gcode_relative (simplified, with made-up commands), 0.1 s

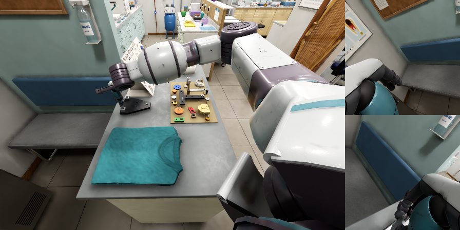R 775 -275 99, 12 -1 -99, 96 -25 12, 12, tips 22 42 153, 34 74 155, 8 74 154. L 721 174 467, 1 0 -100, -100 0 -1, 119, tips 22 14 152, 30 -130 154, 6 -130 154. Base. Head -47 45. Camera 170 -59 567, 48 -51 -71, -73 -68 0

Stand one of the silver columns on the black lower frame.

T1 G91 G1 X0.1 Y-0.4 Z-1.2 A0.0 B0.0 C0.0 S0.0
